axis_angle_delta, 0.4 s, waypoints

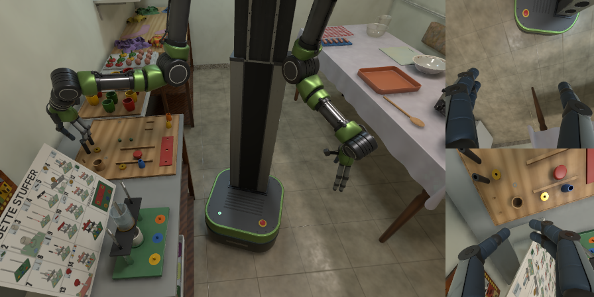R 399 -591 210, -1 1 -100, -13 99 1, 31, tips 0 -25 145, 12 24 147, -12 24 146. L 170 389 24, 0 0 -100, -100 0 0, 126, tips 0 75 145, 12 -74 147, -12 -74 147. Base. Camera 906 117 809, -68 -20 -70, -26 96 -2

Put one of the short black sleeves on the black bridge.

right position: -9.0 -12.0 -7.4; rotation: -0.07 -0.04 -1.00 8.8; gripper: 3.1; thumb: 0.0 0.0 0.0; index: 0.0 0.0 0.0; middle: 0.0 0.0 0.1
left position: 0.0 0.0 0.0
base: 0.0 0.0 0.0
